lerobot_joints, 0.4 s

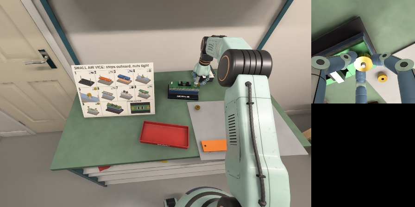R joints 10 55 56 1 65 145, 649 -114 98, -1 0 -100, -91 -42 1, 23, tips 0 -19 146, 13 14 146, -19 6 146. Torso joints 315. Base. Head -5 52. Camera 44 203 700, 61 -5 -79, -9 -100 0
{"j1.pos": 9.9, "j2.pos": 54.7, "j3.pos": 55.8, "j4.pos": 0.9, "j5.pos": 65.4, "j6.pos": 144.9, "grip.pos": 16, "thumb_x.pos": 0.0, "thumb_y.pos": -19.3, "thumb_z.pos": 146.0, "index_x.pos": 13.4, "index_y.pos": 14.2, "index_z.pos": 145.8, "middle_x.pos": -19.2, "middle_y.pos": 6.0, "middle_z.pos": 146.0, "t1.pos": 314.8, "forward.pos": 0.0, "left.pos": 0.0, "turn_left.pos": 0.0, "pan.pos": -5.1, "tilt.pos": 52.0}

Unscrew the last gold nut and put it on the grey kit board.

{"j1.pos": 9.9, "j2.pos": 54.5, "j3.pos": 56.0, "j4.pos": 0.8, "j5.pos": 65.3, "j6.pos": 133.0, "grip.pos": 6, "thumb_x.pos": 0.0, "thumb_y.pos": -1.7, "thumb_z.pos": 137.1, "index_x.pos": -2.7, "index_y.pos": -10.3, "index_z.pos": 131.1, "middle_x.pos": 9.7, "middle_y.pos": 2.8, "middle_z.pos": 131.6, "t1.pos": 315.0, "forward.pos": 0.0, "left.pos": 0.0, "turn_left.pos": 0.0, "pan.pos": -5.1, "tilt.pos": 52.0}
